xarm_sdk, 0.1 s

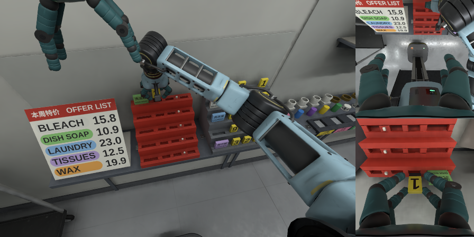R 610 -28 1063, 38 -1 -92, 0 100 -1, 35, tips 19 -26 131, 19 26 131, -19 22 132, -19 -21 132. L 418 69 1319, 0 0 -100, 0 -100 0, 112, tips 19 66 131, 19 -66 131, -19 -66 131, -19 66 131. Base. Head -11 49. Camera 131 -15 1450, 65 -13 -75, -20 -98 0
right.set_servo_cartesian([609.6, -28.5, 1062.6, -179.5, 22.6, -179.9])
right.set_gripper_position(269)
right.move_thumb(18.6, -26.1, 131.1)
right.move_index(18.6, 25.5, 131.3)
right.move_middle(-18.6, 22.2, 132.0)
right.move_ring(-18.6, -21.0, 132.0)
left.set_servo_cartesian([418.5, 69.3, 1319.2, 180.0, 0.0, 0.1])
left.set_gripper_position(850)
left.move_thumb(18.6, 66.1, 131.0)
left.move_index(18.6, -66.1, 131.0)
left.move_middle(-18.6, -66.1, 131.0)
left.move_ring(-18.6, 66.1, 131.0)
base.move(0.0, 0.0, 0.0)
head.move(-11.5, 48.6)

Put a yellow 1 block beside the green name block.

right.set_servo_cartesian([611.6, -29.3, 1055.9, -179.8, 22.9, -179.9])
right.set_gripper_position(271)
right.move_thumb(18.6, -25.7, 131.4)
right.move_index(18.6, 25.8, 131.5)
right.move_middle(-18.6, 9.3, 128.1)
right.move_ring(-18.6, -7.0, 127.9)
left.set_servo_cartesian([418.2, 69.0, 1319.4, 180.0, 0.0, 0.1])
base.move(0.0, -0.2, 0.0)
head.move(-11.5, 48.5)
